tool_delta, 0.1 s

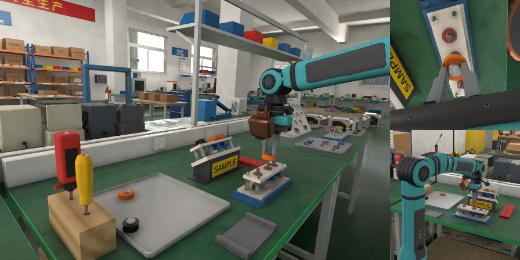R 258 206 750, 0 100 0, 75 0 -66, 23. Camera 340, 1 19 98, 100 -4 0

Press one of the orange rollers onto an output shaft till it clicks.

R500500514500500500477
